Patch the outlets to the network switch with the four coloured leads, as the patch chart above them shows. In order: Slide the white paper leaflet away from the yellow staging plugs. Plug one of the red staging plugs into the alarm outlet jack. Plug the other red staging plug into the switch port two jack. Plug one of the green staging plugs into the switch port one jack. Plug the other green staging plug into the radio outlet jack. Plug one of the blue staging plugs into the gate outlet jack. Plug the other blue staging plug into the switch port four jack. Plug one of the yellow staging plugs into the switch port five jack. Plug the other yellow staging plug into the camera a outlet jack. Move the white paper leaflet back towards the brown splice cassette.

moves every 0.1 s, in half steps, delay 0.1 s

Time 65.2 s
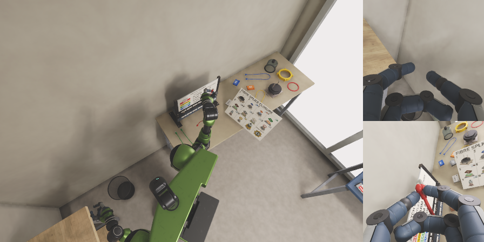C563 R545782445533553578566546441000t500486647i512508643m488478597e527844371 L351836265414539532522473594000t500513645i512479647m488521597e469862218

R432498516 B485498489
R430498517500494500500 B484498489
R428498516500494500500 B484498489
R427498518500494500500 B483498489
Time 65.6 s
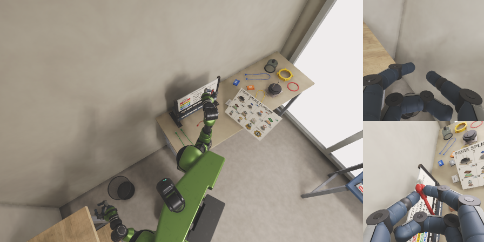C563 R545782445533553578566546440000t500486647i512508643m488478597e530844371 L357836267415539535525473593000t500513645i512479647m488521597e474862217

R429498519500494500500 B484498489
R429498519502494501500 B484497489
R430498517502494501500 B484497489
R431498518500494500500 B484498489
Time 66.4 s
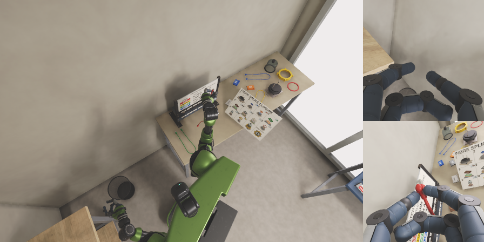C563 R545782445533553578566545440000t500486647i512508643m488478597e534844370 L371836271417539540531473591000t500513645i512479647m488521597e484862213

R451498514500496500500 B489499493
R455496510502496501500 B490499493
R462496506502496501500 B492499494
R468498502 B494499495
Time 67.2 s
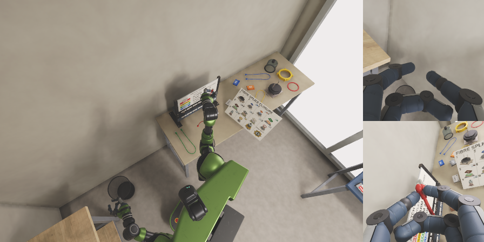C563 R544782445533553578566546441000t500486647i512508643m488478597e536843368 L378836273419539543534473590000t500513645i512479647m488521597e489862211

R490496497500498500500 B499499499
R482496496 B497498497
R478496496500498500500 B496497496
R473498496500498500500 B495496494
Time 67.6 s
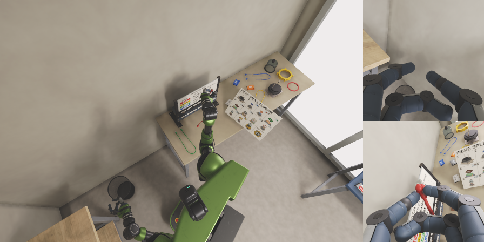C563 R543782446533553578567545441000t500486647i512508643m488478597e536843368 L379836274419539543535473590000t500513645i512479647m488521597e490862211

R464498496500496500500 B494495493
R453498497 B493494491
R445498498500496500500 B492493490
R436498498500494500500 B491493489
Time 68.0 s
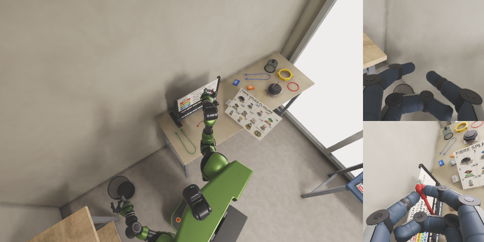C563 R545782445533553578566545441000t500486647i512508643m488478597e538843368 L383836277420539545537473589000t500513645i512479647m488521597e493862212

R432498498502494501500 B490492488
R427498496502492501500 L502498496 B490491487
R422498496500492500500 B489490486
R419498498500492500500 B488490485
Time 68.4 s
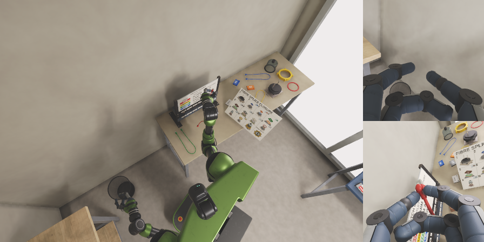C563 R545782445533553578566546441000t500486647i512508643m488478597e540843367 L389836282421539548540473588000t500513645i512479647m488521597e496862214

R414498498500492500500 B487490485
R412496498500492500500 B487490485
R411496497500492500500 B488490485
R411498497499492502500 B488489484
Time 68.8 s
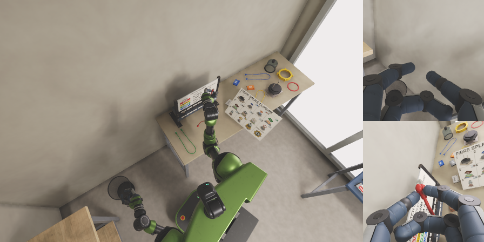C563 R545782445533553578567545441000t500486647i512508643m488478597e543843366 L398836289424539551544473586000t500513645i512479647m488521597e502862215

R411500497499492502500 B487489484
R412498498502492501500 B487490485
R417498498502494501500 B488490486
R419496497502494501500 B489490486
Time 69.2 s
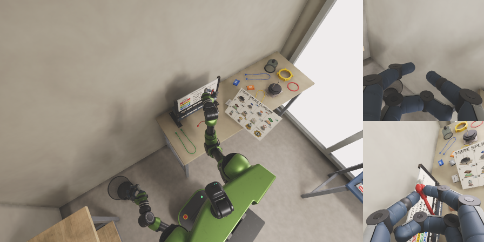C563 R545782445533554578566546441000t500486647i512508643m488478597e546842365 L407836295426539555548473584000t500513645i512479647m488521597e507862217

R422498496500494500500 B490491487
R428498498500492500500 B490492488
R432498498 B491493489
R442496496500494500500 B492493490
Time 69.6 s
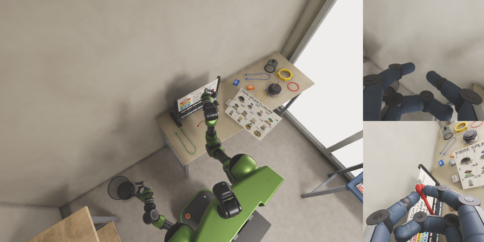C563 R545782445533553578566546441000t500486647i512508643m488478597e549841363 L415836300428539558551473582000t500513645i512479647m488521597e512862218

R451498496 B493494491
R457498497500496500500 B494495493
R465500499 B495496494
R472498498 B497497496
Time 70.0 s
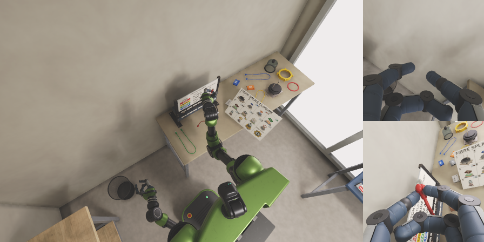C563 R545782445533553578566546441000t500486647i512508643m488478597e551840361 L420836303430539560553473580000t500513645i512479647m488521597e515862218

R482498496500498500500 B498498497
hold
R491498496500498500500 B500499499
R488496492 B500498498
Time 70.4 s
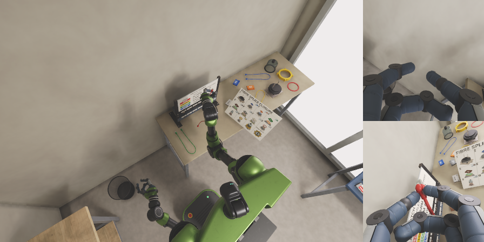C563 R544782445533554578566546441000t500486647i512508643m488478597e552840361 L422836304431539560554473580000t500513645i512479647m488521597e516862219

R478498490500498500500 B499496495
R470498488500496500500 B499494493
R462498486 B499492491
R452498484500494500500 B499490489
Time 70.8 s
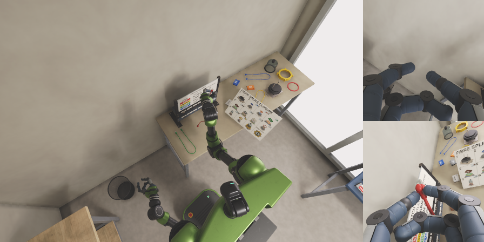C563 R544782445533553578566545441000t500486647i512508643m488478597e553840361 L424836307431539561555472579000t500513645i512479647m488521597e517862220

R442500481500494500500 B498489488
R434500479500492500500 B498488486
R427498476502494501500 B498486485
R422496473502492501500 B498485484
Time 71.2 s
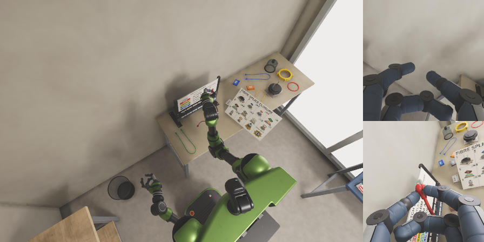C563 R545782445533553578567545441000t500486647i512508643m488478597e555839361 L430836314434539564558473577000t500513645i512479647m488521597e520862224

R418498472499492502500 B498485483
R416500473500492500500 B498485482
R412500471500490500500 B498484482
R412498471500490500500 B497484483
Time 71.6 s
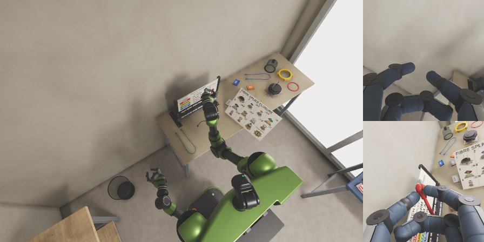C563 R545782445533553578566546440000t500486647i512508643m488478597e559838361 L439836324437539567562473574000t500513645i512479647m488521597e524862229

R412498471500490500500 B497484483
R415498470500492500500 B498485483
R418498472500492500500 B498485483
R421498475499492502500 B498486484
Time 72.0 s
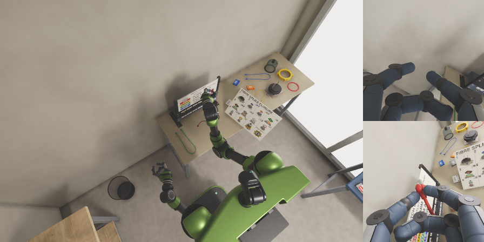C563 R545782445533553578566546441000t500486647i512508643m488478597e563837361 L448836334441539570565473571000t500513645i512479647m488521597e529862235

R425498475499492502500 B498487485
R433498477500494500500 B498488487
R440498478500494500500 B498489488
R450498480500494500500 B499491490
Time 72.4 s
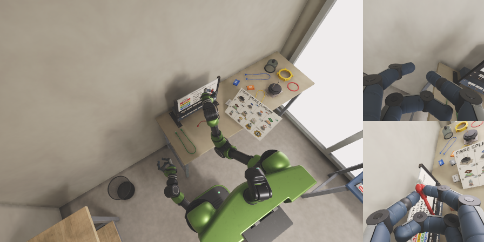C563 R544782445533554578566546440000t500486647i512508643m488478597e566836360 L457836342444539573569473567000t500513645i512479647m488521597e533862239

R459498484 B499493492
R466498488500496500500 B499494494
R476498490 B500496496
R488498492 B500498498
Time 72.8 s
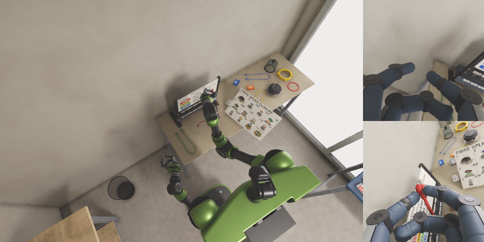C563 R544782445533554578566545441000t500486647i512508643m488478597e568834360 L462836346446539574570473566000t500513645i512479647m488521597e535862241

B500499499
R495498493 B501499498
R491498487502498501500 B503497496
R482500482 B504495494
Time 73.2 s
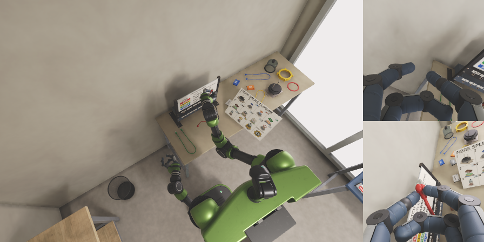C563 R543782445533554578567545441000t500486647i512508643m488478597e568834360 L463836347446539575571472565000t500513645i512479647m488521597e536862242

R476500480500496500500 B505493492
R470500474500496500500 B506492491
R464498469500494500500 B508491490
R458498462500494500500 B508490488
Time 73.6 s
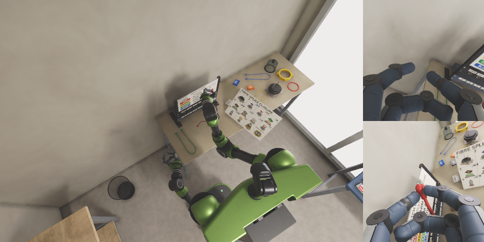C563 R544782445533553578566546441000t500486647i512508643m488478597e569834361 L466836353448539576572472564000t500513645i512479647m488521597e536862246

R453498459500494500500 B509489487
R448498455499494502500 B509489486
R447498454499494502500 B510488486
R445500453500492500500 B510488485
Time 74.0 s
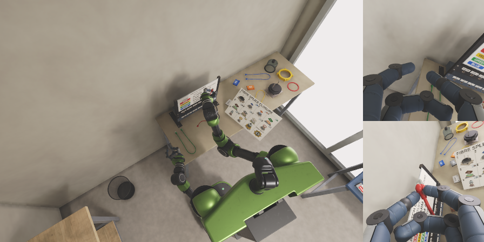C563 R544782446533553578566546441000t500486647i512508643m488478597e571834362 L472836363451539578574472561000t500513645i512479647m488521597e538862254

R447500454500492500500 B510487485
R447500454500492500500 B509488485
R447498452500494500500 B509488486
R449498453500494500500 B509489487
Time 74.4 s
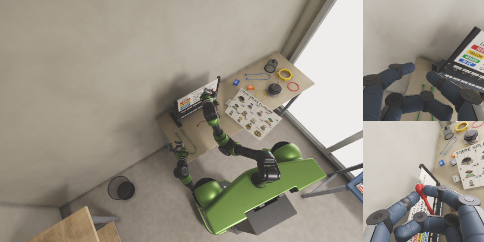C563 R544782446533553578566546441000t500486647i512508643m488478597e573834364 L479836374454539580577472557000t500513645i512479647m488521597e540862262

R452498457500494500500 B509489487
R456498463500494500500 B508490488
R460498467500494500500 B507491490
R467498471 B506493492
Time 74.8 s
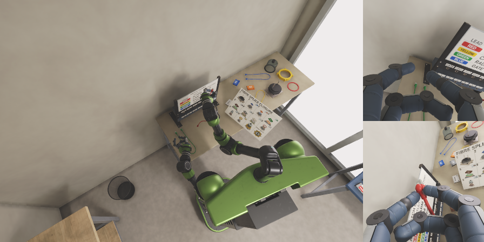C563 R544782445533553578566546441000t500486647i512508643m488478597e575833365 L485836382457539582579472555000t500513645i512479647m488521597e542862269

R473498474499496502500 B505494493
R479498479 B503495494
R485498484 B502497496
hold
